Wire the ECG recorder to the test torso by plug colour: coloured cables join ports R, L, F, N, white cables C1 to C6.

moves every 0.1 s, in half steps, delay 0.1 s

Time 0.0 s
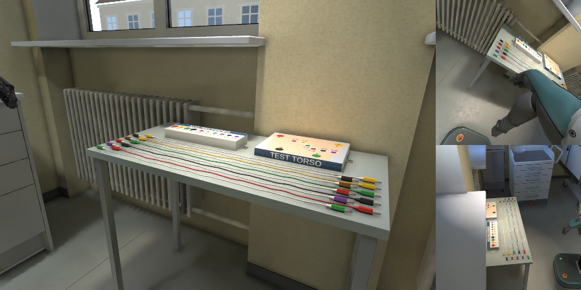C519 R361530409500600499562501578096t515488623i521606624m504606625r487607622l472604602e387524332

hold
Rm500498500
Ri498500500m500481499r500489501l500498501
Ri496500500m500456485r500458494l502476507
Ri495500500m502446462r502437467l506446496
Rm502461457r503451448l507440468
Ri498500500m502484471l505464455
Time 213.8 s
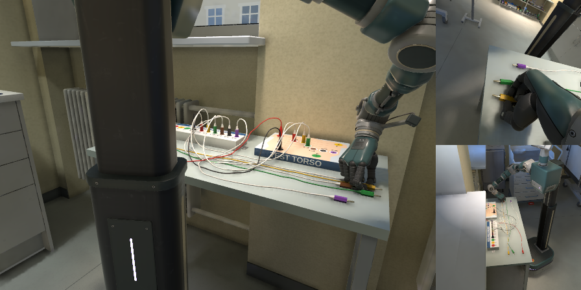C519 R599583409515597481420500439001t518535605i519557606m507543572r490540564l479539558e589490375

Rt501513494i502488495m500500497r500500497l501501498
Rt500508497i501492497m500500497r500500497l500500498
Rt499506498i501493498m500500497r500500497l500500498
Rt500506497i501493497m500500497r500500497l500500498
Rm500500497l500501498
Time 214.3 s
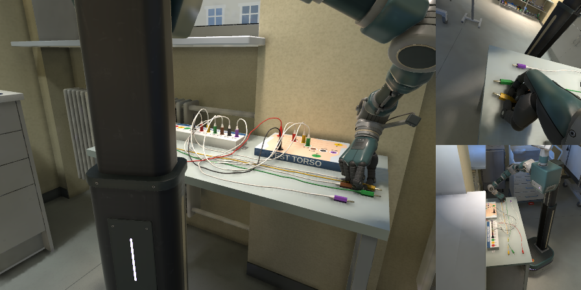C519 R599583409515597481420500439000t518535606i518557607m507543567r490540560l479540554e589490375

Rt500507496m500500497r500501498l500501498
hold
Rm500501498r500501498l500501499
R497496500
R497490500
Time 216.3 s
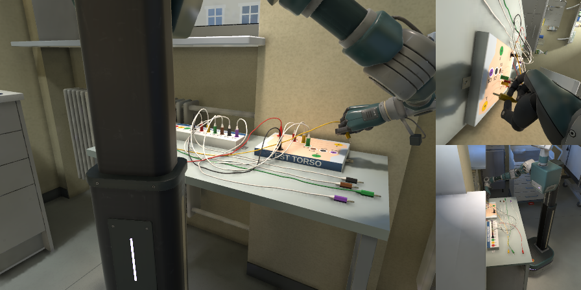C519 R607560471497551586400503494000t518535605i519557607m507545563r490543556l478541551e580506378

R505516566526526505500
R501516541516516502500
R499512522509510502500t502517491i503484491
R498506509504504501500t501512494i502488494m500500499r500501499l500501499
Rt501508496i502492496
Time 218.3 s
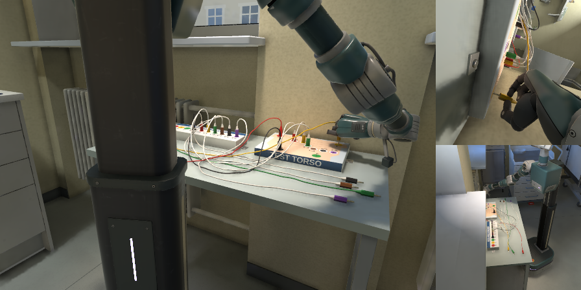C519 R608567481503536593401489507001t518535606i518557608m507545562r490544555l478542550e574513392

R497500488
R498500486
R497502485
R497500488t502511494i502492495m500500501
R496500492t502513492i502490494r500500501
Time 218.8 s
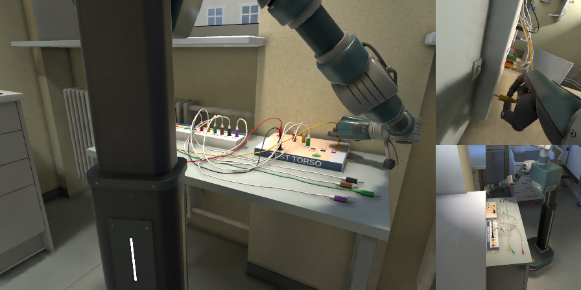C519 R608567479503536593401490507002t517534607i519556608m507545562r490544555l478542550e574514390

Rt502515491i502488493
Rt503517490i503487492
Rt503518489i502484490
Rt503520488i501482489
hold
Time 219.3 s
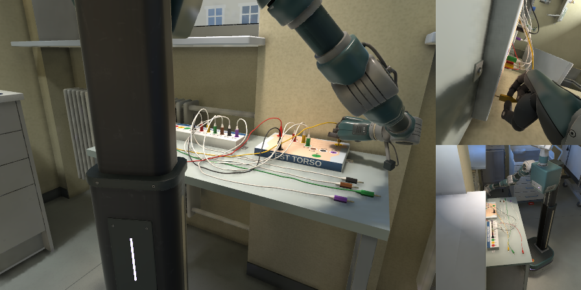C519 R608567479503536593401490507001t516535607i519556608m507545563r490544556l478542550e574514390

R497498498497500500500t504524483i505478484
R497500498494500501500t505526482i505477483
R498504499492500501500i505477482
R498506499490500500500
R498510499492500501500
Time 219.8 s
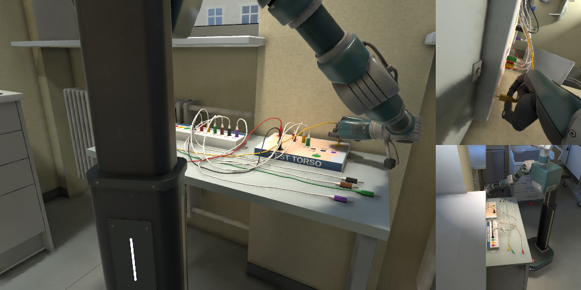C519 R608568479503541591401489508000t516535607i519556608m507545563r490544556l478542550e574513391

R498514496
R496516495
R496520492
R496520492
R496520492
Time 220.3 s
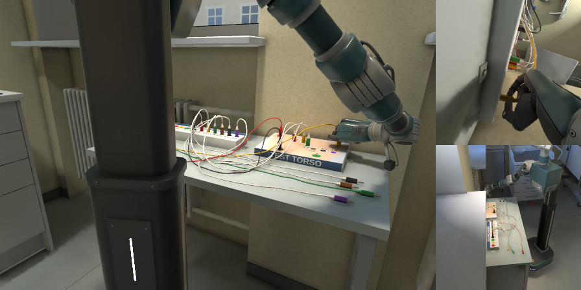C519 R608571479502541591401489508000t515536606i518556608m507545563r490544556l478542550e574513394

R496520492
hold
R496518492496500499500
hold
hold
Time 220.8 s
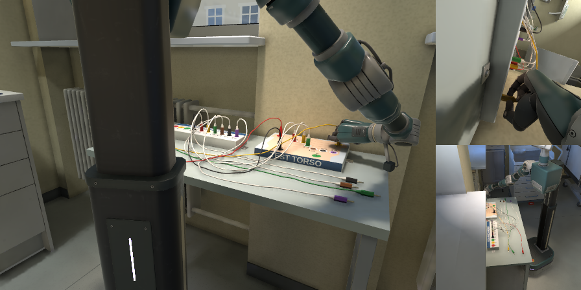C519 R608571479502542591401489508000t514537606i518556608m507545563r490544556l478542550e574512396

R498500499500500500500
hold
R498500499
hold
hold
R497498498500500500500
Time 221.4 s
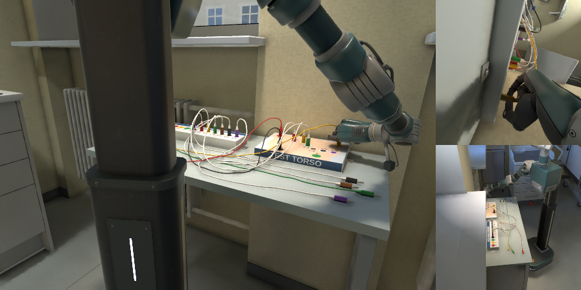C519 R608571479502542591401488508000t515537606i519556608m507545563r490544556l478542550e574513395

hold
hold
hold
R497496498
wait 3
R496508492
R496516489498500499500t505520487i504481486m500500502r500499501l500499501
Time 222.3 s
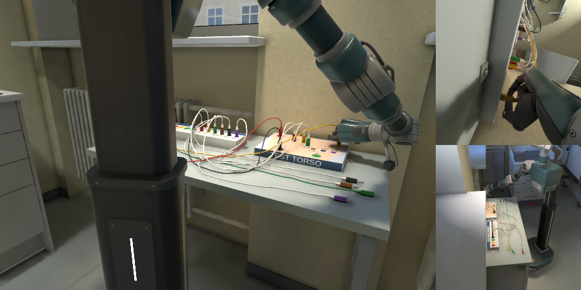C519 R608571479502542591401488508000t515536606i519556608m507545563r490544556l478542550e574513395

Rt504507497i502494495m500499506r500498505l501498505
R496510492t503496501i499506499m499499510r500498508l501497507
R496506492498500499500t504492502i499508499m499499508r500499504l501498507
R496498495t503492502i498508500m500500505r500500502
R496488492503500500500t501495500i499504501m500500502r500500502
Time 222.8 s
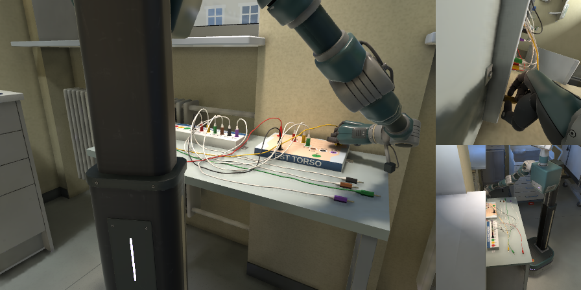C519 R609573478502543590401489508005t517533607i518561607m506544572r490541563l479539557e574513395

R495484484t500499499l500500501
R494478468497496498500i500499500r500500502
R497468455492492491500r500499501
R495458441483482482500r500499501
R491454433475474476500t500501500
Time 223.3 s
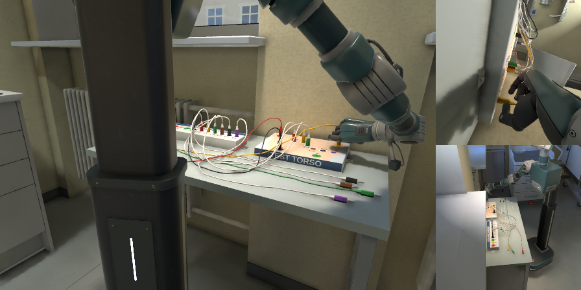C519 R608568472501545589400493505011t518529607i518565608m506544574r490541565l478539559e577510381

R485458428467464467500
R479468426459458461500
R473482427453452456500e544410463
R469496426452450454500
R466506426451448452500
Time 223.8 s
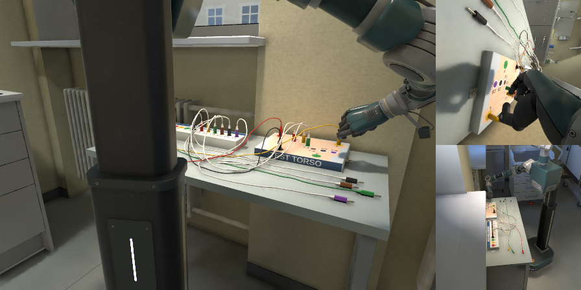C519 R603561453492573568407519469010t518529607i518565608m506544574r490540566l478539559e588489367

R463510426450450454500
R463510426450450454500
R460510427451450452500
R459512426451448452500e519454545
R459512426450450454500e504506531
